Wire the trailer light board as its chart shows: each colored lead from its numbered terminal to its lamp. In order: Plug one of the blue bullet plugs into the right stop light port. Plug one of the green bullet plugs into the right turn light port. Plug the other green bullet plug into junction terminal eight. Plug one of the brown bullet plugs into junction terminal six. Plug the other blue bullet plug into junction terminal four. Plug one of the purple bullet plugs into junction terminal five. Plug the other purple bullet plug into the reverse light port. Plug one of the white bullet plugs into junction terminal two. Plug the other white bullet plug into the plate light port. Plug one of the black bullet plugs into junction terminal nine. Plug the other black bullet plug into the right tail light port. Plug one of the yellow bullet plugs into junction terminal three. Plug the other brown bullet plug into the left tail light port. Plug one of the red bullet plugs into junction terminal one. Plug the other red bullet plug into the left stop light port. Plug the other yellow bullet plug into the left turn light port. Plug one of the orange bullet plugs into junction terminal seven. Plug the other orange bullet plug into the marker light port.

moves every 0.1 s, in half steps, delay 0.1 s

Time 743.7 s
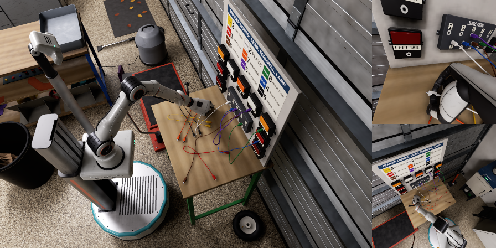C558 R511889534514590541595499470000t525550653i527578656m509562592r486558582l469558574e418755469

R481438489510498502500t502515494i502486492m500502498r499502498l500501498
R475430485516496506500t501510496i502489495m500502498r499502498l500501498
R470430483523494511500t502511495i503489494r500502499
R465436479527494518500t502514494i503486492r500502499
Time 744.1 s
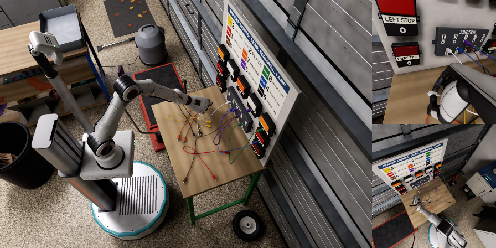C558 R506876533511586550596504472000t524550654i526578656m509564589r486560579l469560572e412747463

R466438476526496525500t502516492i503484490
R471438476523498529500t503518491i502482489l500500501
R481442480518498523500t503520490i502480487
R494452483511498519500
